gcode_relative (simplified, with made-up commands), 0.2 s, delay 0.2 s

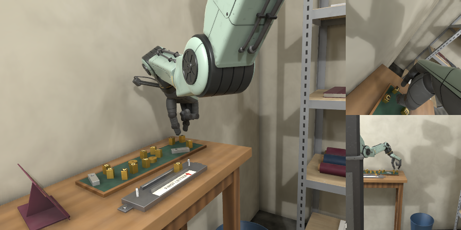R 471 -578 64, -1 -3 -100, -25 -97 3, 12, tips 19 34 149, 21 78 150, 8 53 89, -14 48 79. Base. Camera 153 254 285, 38 -91 -19, -93 -37 -6

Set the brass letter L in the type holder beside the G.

G91 G1 X0.7 Y-1.7 Z-1.6 A0.0 B0.0 C0.0 S12.7
